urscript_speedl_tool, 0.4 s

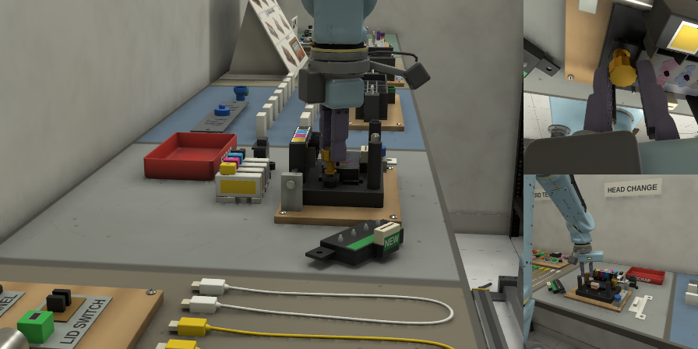R 86 213 865, 0 100 0, -31 0 95, 20. Base. Camera 1141, 0 27 96, 100 1 0

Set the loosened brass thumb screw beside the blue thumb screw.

speedl(in_tool([-0.007, 0.009, -0.050, 0.00, 0.00, 0.02]), a=5)
rq_move(211)
set_base([0.000, 0.000, 0.000])
